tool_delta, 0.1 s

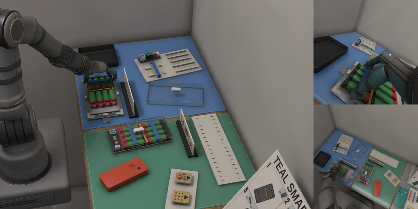R -187 1002 1280, -4 94 35, 97 -4 24, 80, tips 13 -8 104, 17 80 107, 3 89 105. Base. Camera 1043, 1 66 75, 100 -1 0

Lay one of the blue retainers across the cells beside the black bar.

R498500504500500500485t499506502i500500500m500493501
